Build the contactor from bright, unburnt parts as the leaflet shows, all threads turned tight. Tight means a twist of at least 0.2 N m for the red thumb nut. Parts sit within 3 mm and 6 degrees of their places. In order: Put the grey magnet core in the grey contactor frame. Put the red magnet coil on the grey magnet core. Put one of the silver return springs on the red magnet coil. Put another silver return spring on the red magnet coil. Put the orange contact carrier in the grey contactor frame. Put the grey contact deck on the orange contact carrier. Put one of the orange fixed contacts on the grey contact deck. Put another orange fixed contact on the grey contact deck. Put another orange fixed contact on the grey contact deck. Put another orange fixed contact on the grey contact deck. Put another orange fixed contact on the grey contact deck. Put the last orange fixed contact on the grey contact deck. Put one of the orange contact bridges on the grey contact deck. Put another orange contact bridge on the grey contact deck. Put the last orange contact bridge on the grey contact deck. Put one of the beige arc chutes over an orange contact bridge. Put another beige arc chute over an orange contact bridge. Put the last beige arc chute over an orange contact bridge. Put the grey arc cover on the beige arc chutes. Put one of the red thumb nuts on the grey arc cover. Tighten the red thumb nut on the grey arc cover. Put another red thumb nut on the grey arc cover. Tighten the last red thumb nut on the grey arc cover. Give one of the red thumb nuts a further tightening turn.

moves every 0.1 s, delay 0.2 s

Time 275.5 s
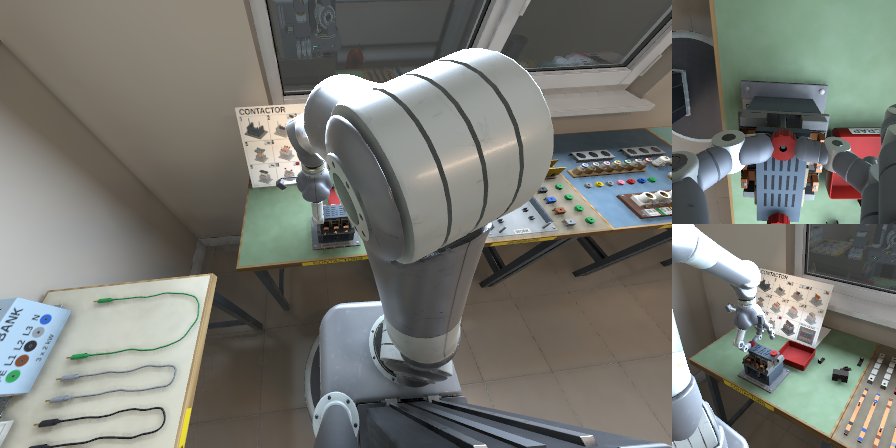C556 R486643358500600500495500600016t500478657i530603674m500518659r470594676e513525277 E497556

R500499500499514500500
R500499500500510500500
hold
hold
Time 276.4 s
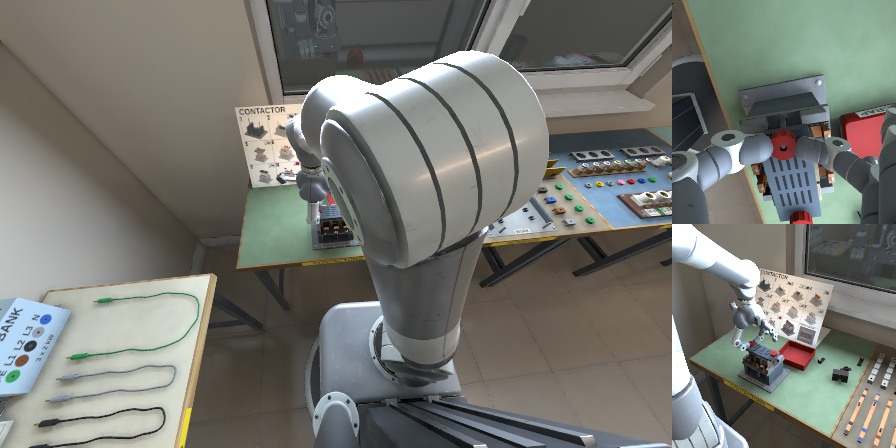C556 R486643359500600500514500599019t500477658i530603673m500519660r470594676e513525276 E497556

R503484500499499500500i500499501m500502499
R513484501499491500500i500503498m500502499r500506498
R523489502500482500500t500498500i500512492m500503500r500518491
R528493503500472500500i500516489r500520489
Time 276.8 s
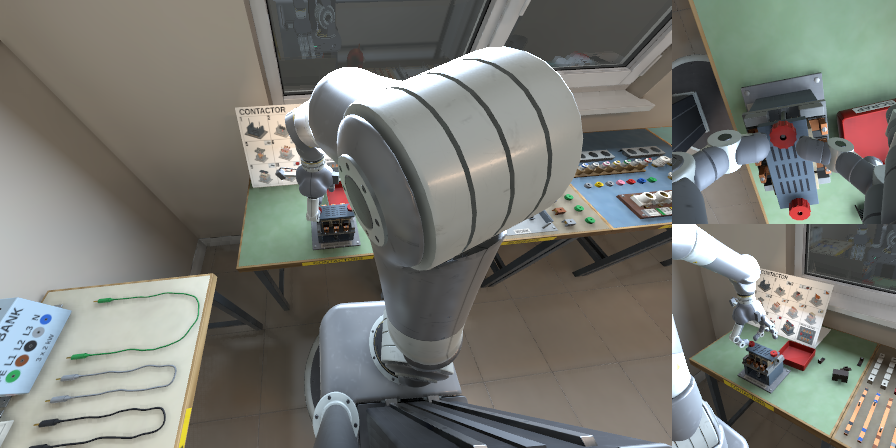C556 R488637359500600500508500600024t500475658i530603673m500522660r470596675e517524276 E497556

R529496503500463500500i500515489r500518489
R528499504500459500500i500511491r500513490
R528500504500459499500i500505496m500501500r500510492
R527501503500463499500i500505496
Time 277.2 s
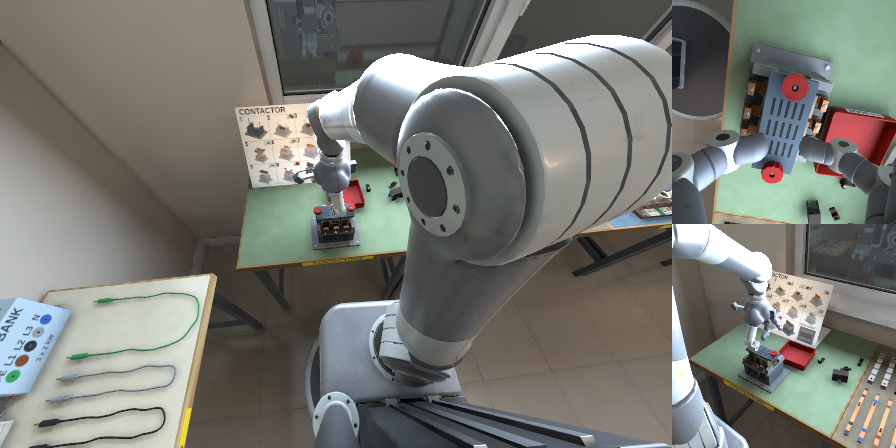C556 R501635360499600500457500590027t500474658i530620662m500524660r470618663e526522275 E497556

R524503503500469500500r500504497
R518507503500480500500
R512509502500490499500i500503497
R506506500500496499500
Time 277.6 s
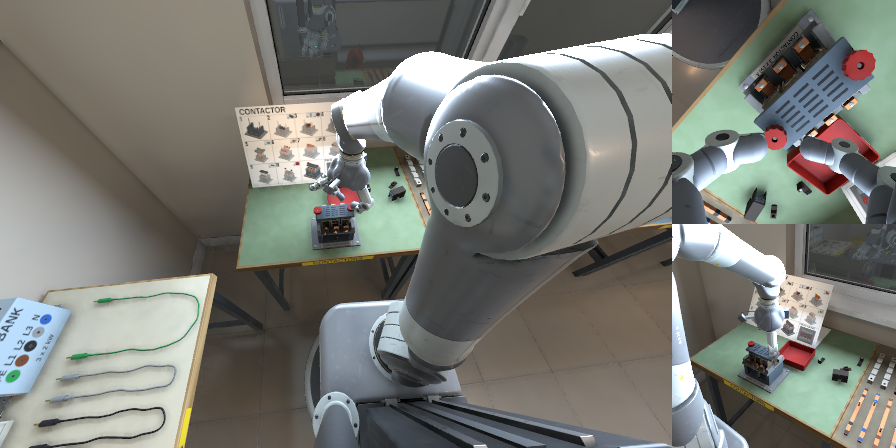C556 R511637362499600500421499561028t500473658i530623659m500524660r470624658e529522276 E497556

R502502500r500502498
hold
hold
R499504500
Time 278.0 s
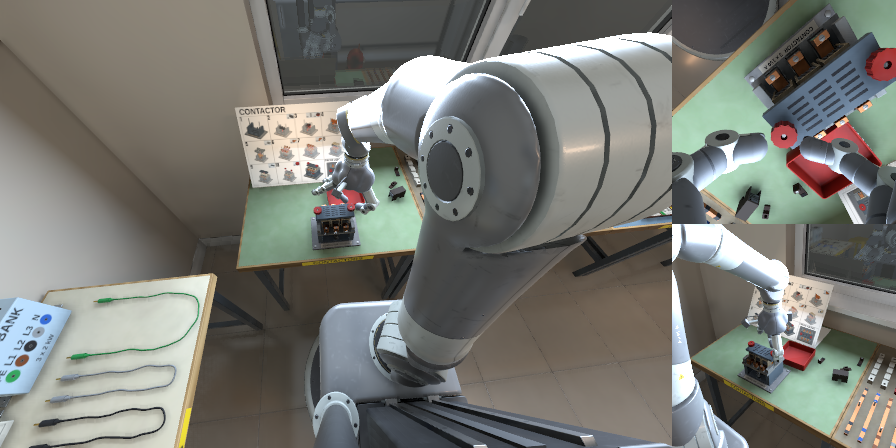C556 R513639362500600500419500558028t500473658i530622659m500524660r470623659e528522276 E497556

R499509500
R499510501r500503497
R500509501e489502503
hold
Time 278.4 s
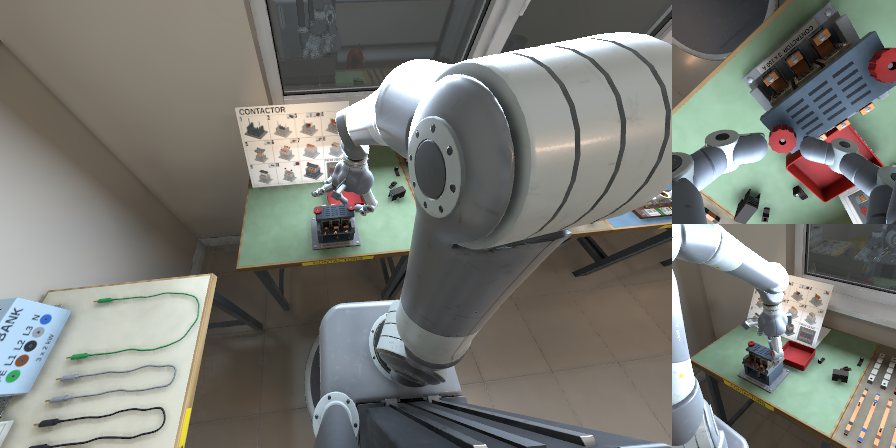C556 R513642362500600500419500558028t500473658i530622659m500524660r470623659e526523277 E497556

hold
R500500499
Rt500504500i500502498m500496500r500502498
R500500500t500503500m500497500
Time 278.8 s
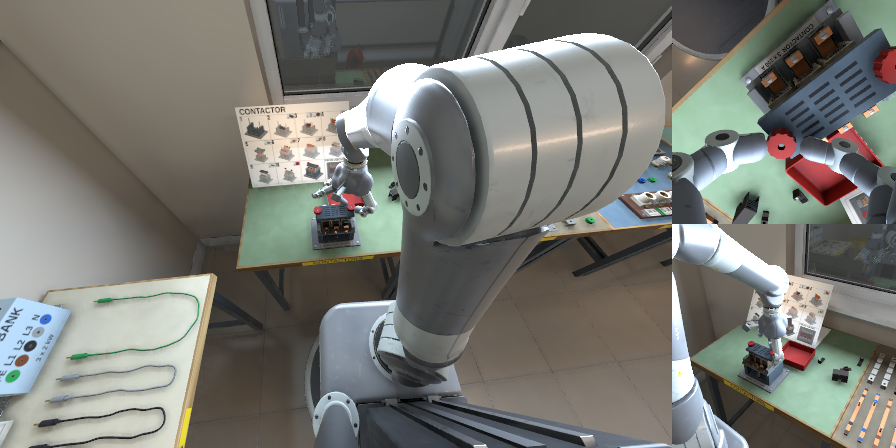C556 R513643362500600500419500558028t500473658i530622659m500524660r470622659e524523278 E497556

Rt500504498i500501499m500493497r500501499
Rt500509496i500498501m500486493r500498501
Rt500514492i500495504m500479487r500495504
Rt500515492i500493505m500479488r500493505
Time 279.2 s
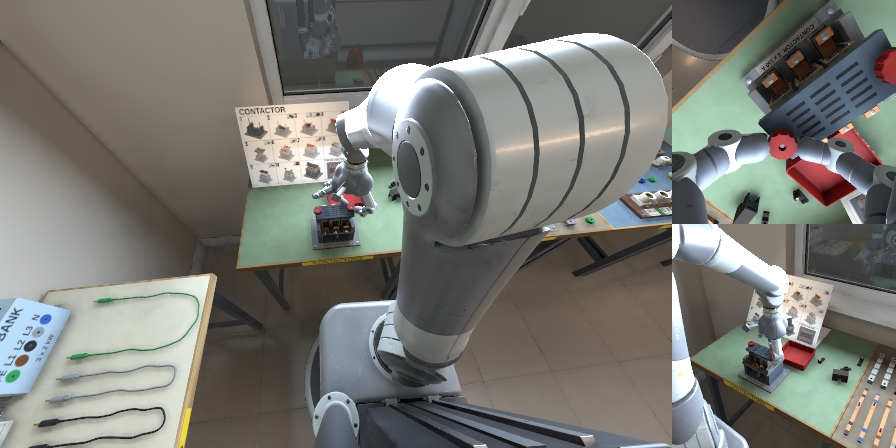C556 R513643362500600500419500558019t500476657i530620661m500519658r470620661e524523278 E497556

Rt500517492i500494504m500478488r500494504
Ri500496503r500496503
Rm500477488
Ri500502499m500477487r500502499
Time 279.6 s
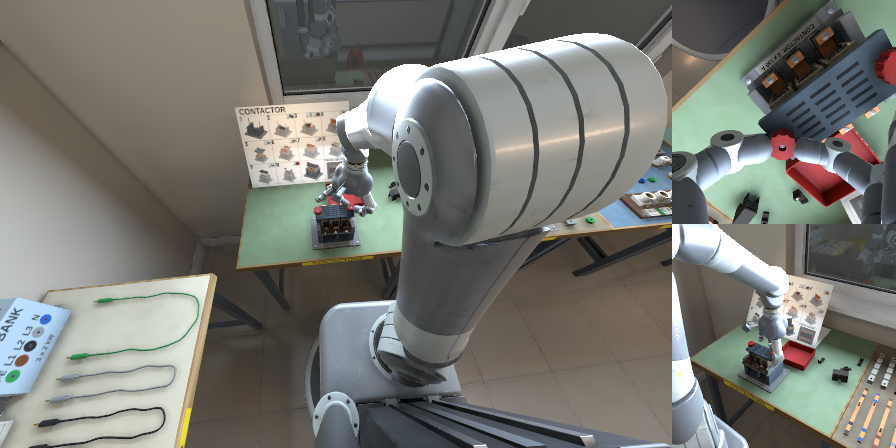C556 R513643362500600500419500558017t500478657i530607671m500518658r470607671e524523278 E497556

hold
R499500501500504500500
R499500501500519500500
R499499501500536500500
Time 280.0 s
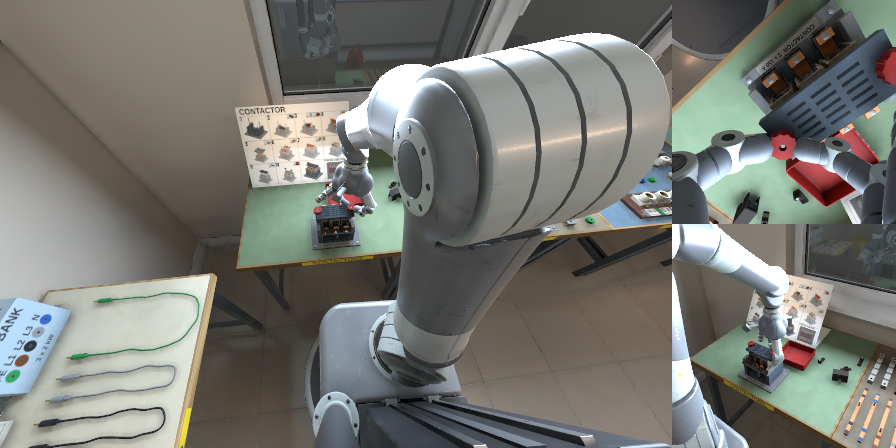C556 R513643362500600500420500560017t500478657i530608670m500518658r470609670e524523278 E497556

R499500501500543500500
R499500501500544500500
R499499501499545500500e490501500
R499499501499545500500
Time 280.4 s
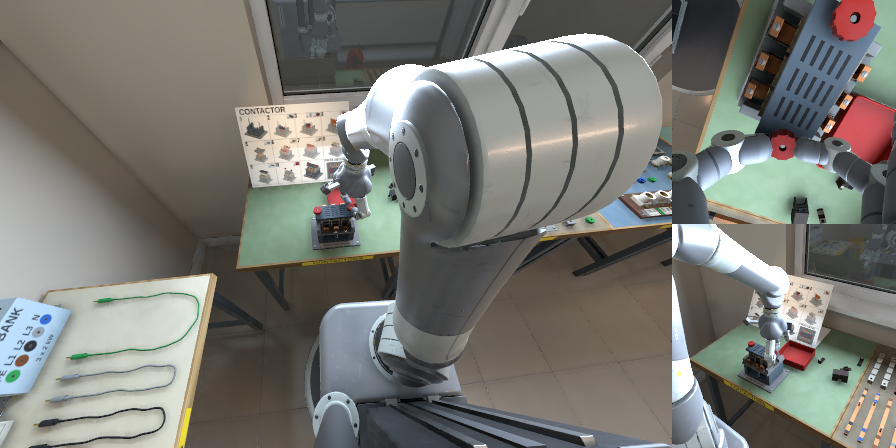C556 R513643362500600500468500595017t500478657i530609670m500518658r470609670e523523278 E497556

R499500501500544499500
R499500501500544499500e487502498
R499500501500545500500
R499500501500545500500e482504497
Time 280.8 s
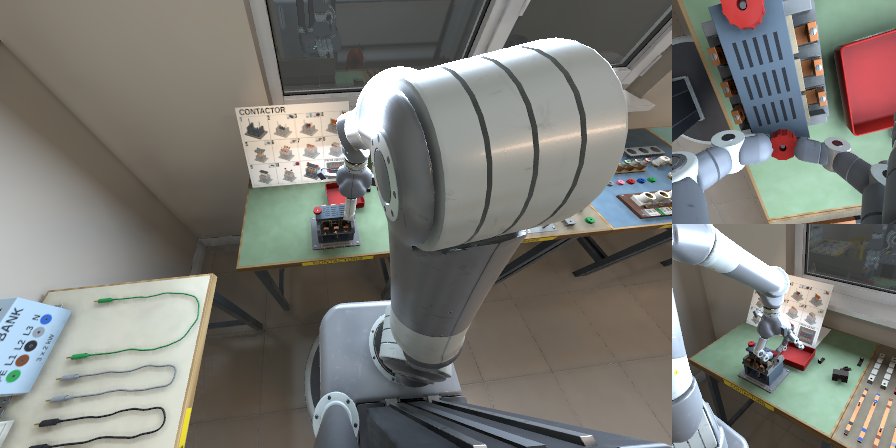C556 R513643362500600500534500594017t500478657i530609670m500518658r470609670e518524277 E497556

R499499501500545500500
R499499502500545499500
R500500502500545500500e467509497
R500500502500545500500
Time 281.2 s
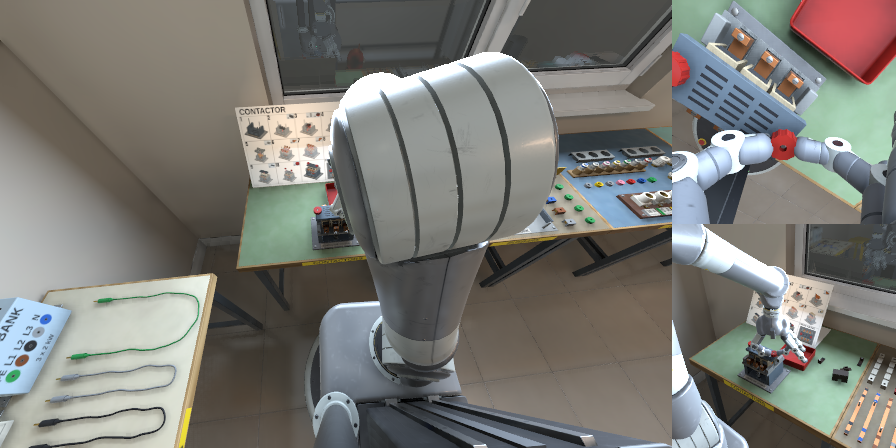C556 R513643361500600500586500552017t500478657i530609670m500518658r470609670e510525276 E497556

R499500502500545500500
R500499502500543500500
R500500501500488500500
hold
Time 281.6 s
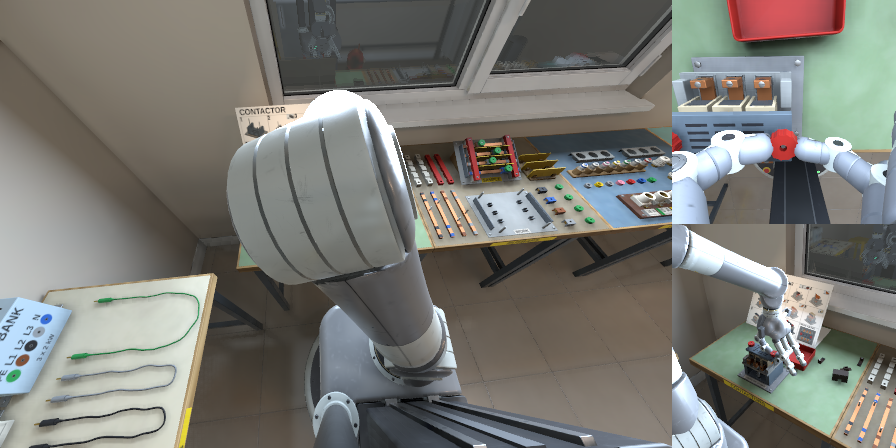C556 R513643361499600500599501488017t500478657i530609670m500519659r470609670e495531274 E497556

hold
hold
hold
R501499503499507500500
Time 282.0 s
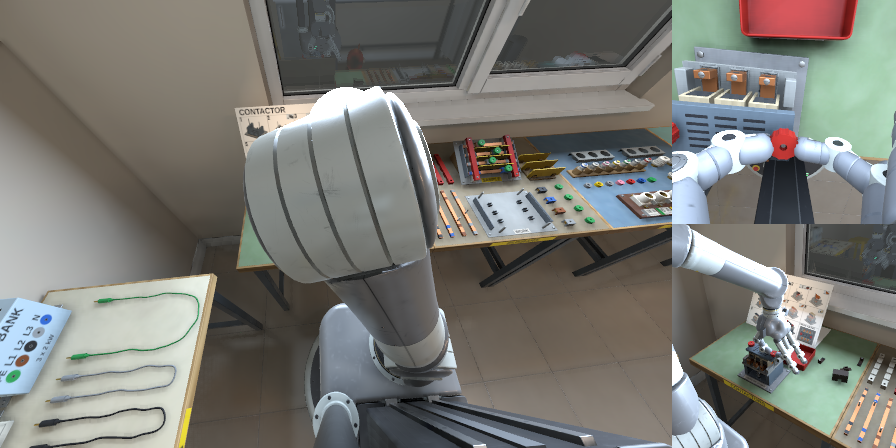C556 R514643361500600500599500515017t500479657i530609670m500519658r470609670e502528274 E497556

R502499503499514500500
R502499504500516500500
R502499504500516500500
R502499504500515499500
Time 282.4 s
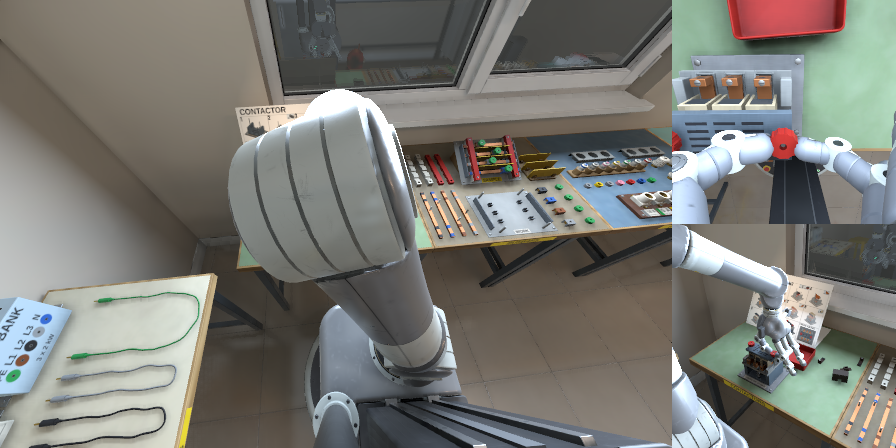C556 R513643361499600500600501498017t500478657i530609670m500519658r470609670e498530275 E497556

R502499504500514500500
R502499505500509500500
hold
hold
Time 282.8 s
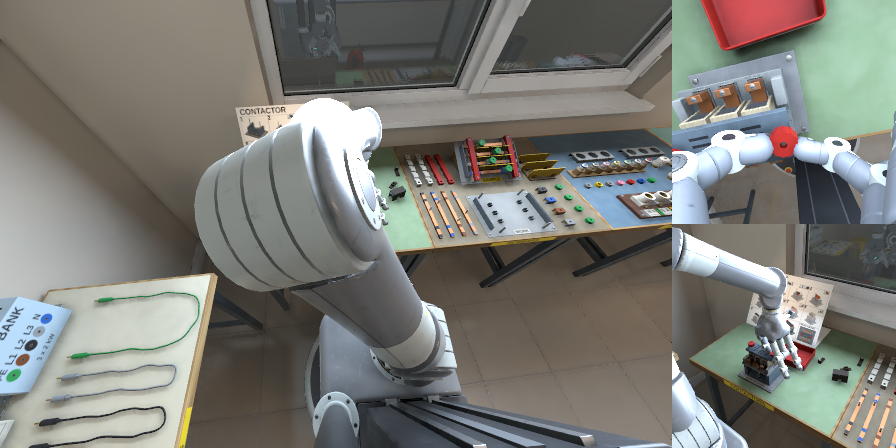C556 R513643361500600500598500481016t500478657i530609670m500518658r470609670e493532274 E497556

R503499505500508500500
R503499505500515500500
R503499505500517500500
R503499506500517500500
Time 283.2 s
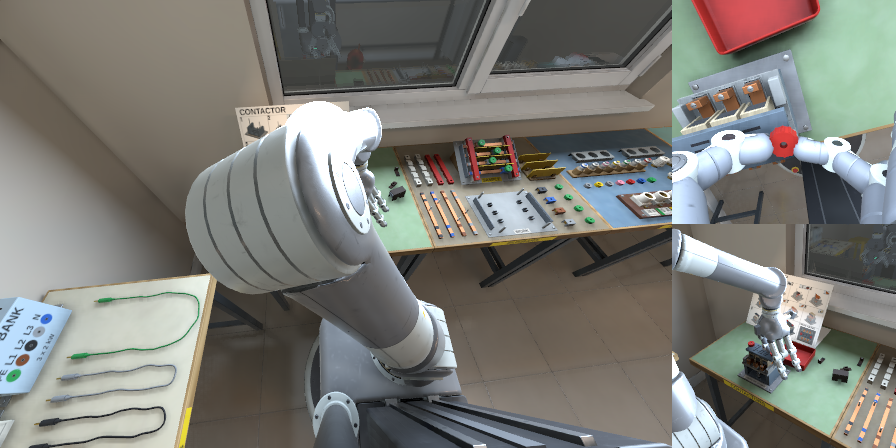C556 R513643361500600500596500470016t500478657i530609670m500518658r470609670e490534274 E497556

R504499505500516500500
R503499503499514500500
R502499503499508500500
R502499503500503500500
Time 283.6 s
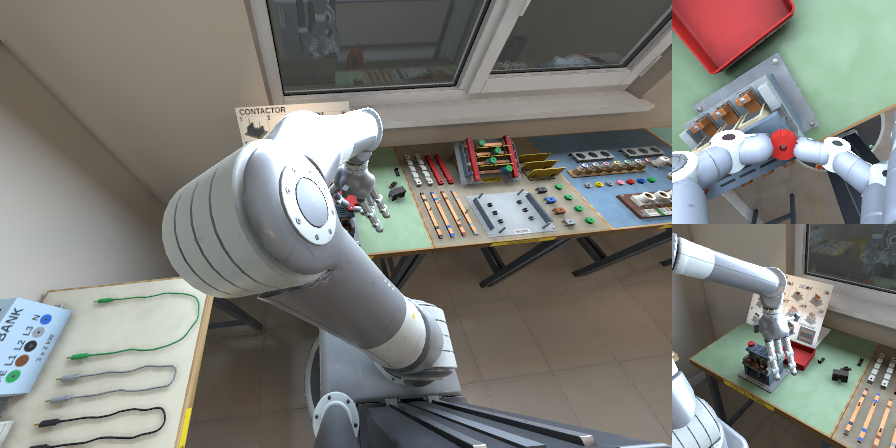C556 R513643361500600500586500450016t500478657i530609670m500518658r470609670e485537274 E497556

hold
R502499502
Rt500512494i500499500m500482491r500499500
Rt500504498i500499500m500493497r500499500
R502498502t500499500i500501500m500500501r500501500
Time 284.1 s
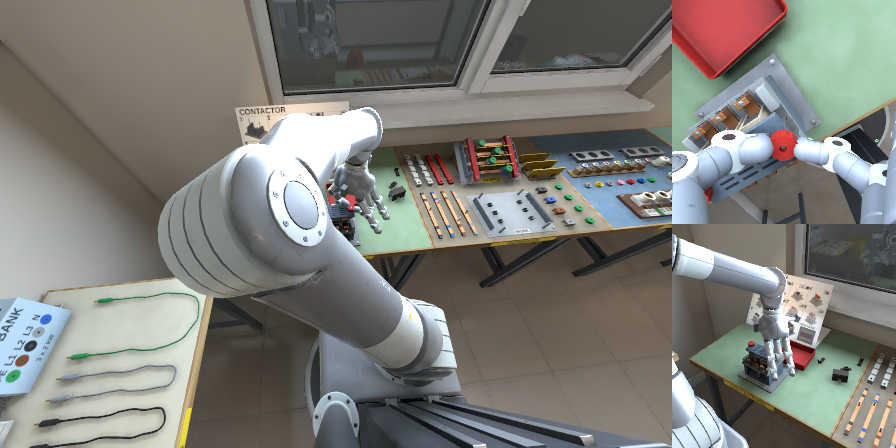C556 R513643361500600500585500448016t500478657i530608670m500518658r470608670e484538274 E497556

Rt500498500i500501500m500501500r500501500
R502498502t500497500i500500501m500502500r500500501
R501492501t500498499i500500501m500502499r500500501
R501483500t500497499m500502499
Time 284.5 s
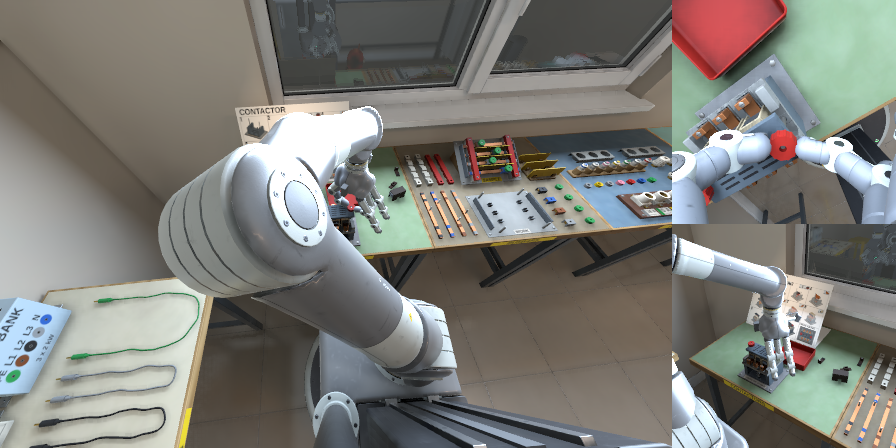C556 R513643362500600500585500448021t500476658i530609670m500520660r470609670e484538274 E497556

R501473499t500489500i500508494m500511500r500508494
R500465500t500488502i500512491m500514502r500511492
R499459500i500512491r500512491
R500456500i500510492m500506502r500510492
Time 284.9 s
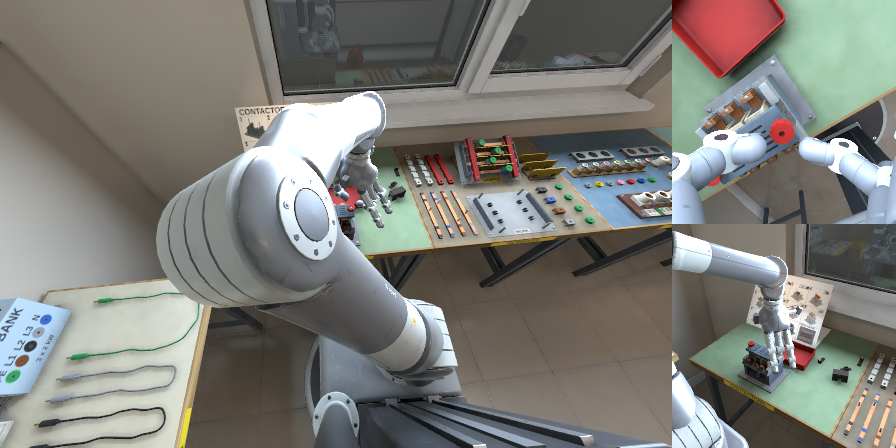C556 R514631362500600501585501447038t500468658i530614666m500529659r470614666e487536270 E497556

R500458500i500507494r500507494e513492492
R500462500m500501501e513492495
R501470501r500502498e510495497
R500479500i500502498
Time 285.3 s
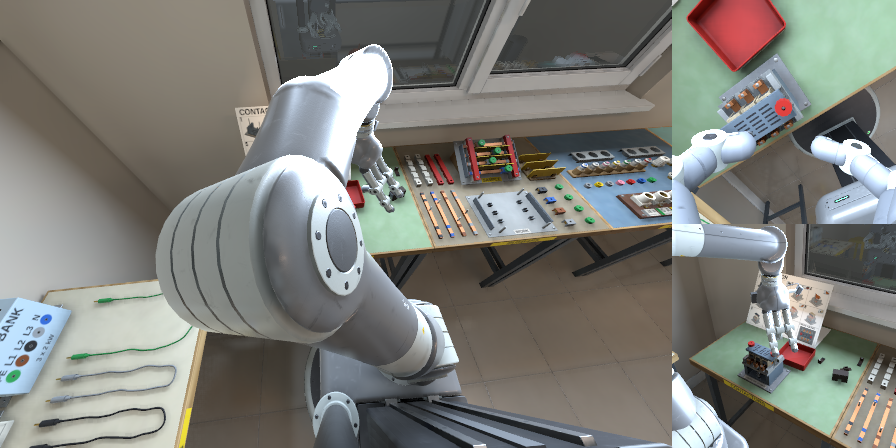C556 R514613362500600501585501447049t500463659i530623659m500535661r470623659e491533266 E497556

R500490500i500503497r500502498
R500497500
hold
hold
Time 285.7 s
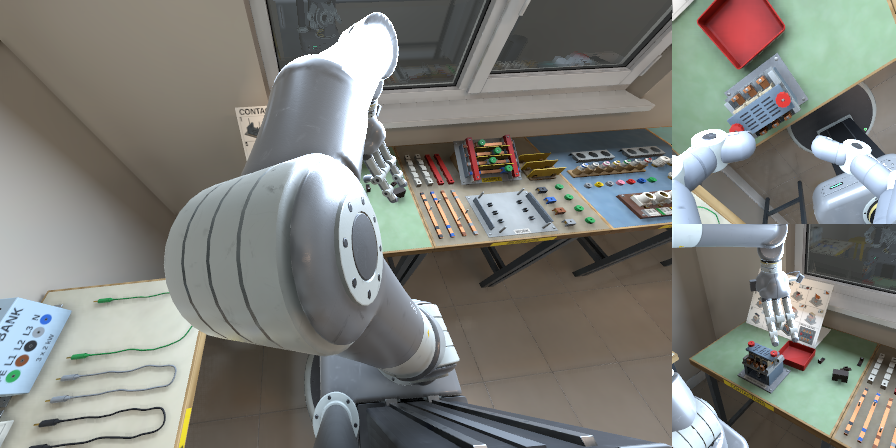C556 R514607362500600500585500447049t500462659i530622659m500535662r470622659e493532265 E497556

hold
hold
hold
hold
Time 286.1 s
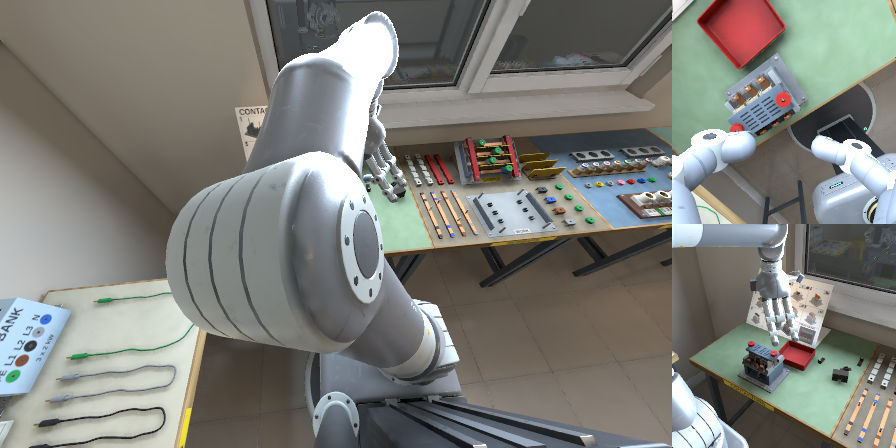C556 R514607362500600500585500447049t500463659i530622659m500535662r470622659e493532265 E497556

hold
hold
hold
hold
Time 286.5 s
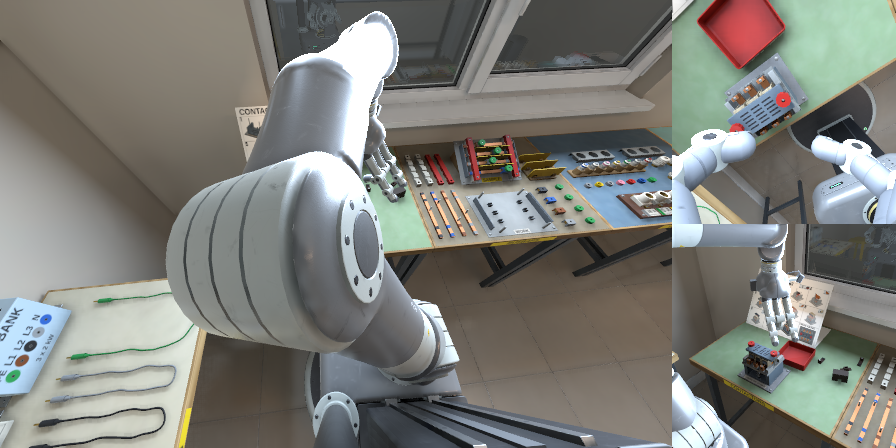C556 R514607362500600500585500447049t500463659i530622659m500535662r470622659e493532265 E497556

done
